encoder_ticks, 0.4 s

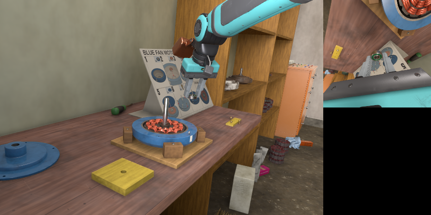R joints 40 -3 108 1 53 -3, 553 -412 130, 29 -24 -93, 61 79 -1, 32. Camera 182 353 297, 52 -81 -26, -83 -55 7
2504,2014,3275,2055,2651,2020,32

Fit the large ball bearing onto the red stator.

2404,1933,3305,2044,2703,2066,0
